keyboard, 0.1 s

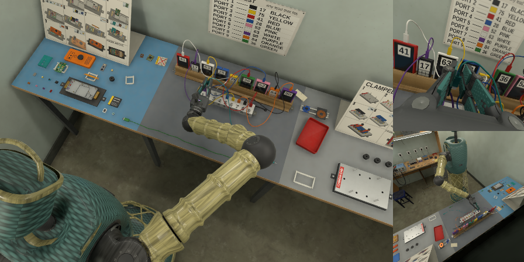R 63 1297 784, 36 0 93, 93 0 -36, 15. Base. Camera 2242, 0 93 38, 100 0 0

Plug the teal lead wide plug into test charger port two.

> d2 f7 s1 x15
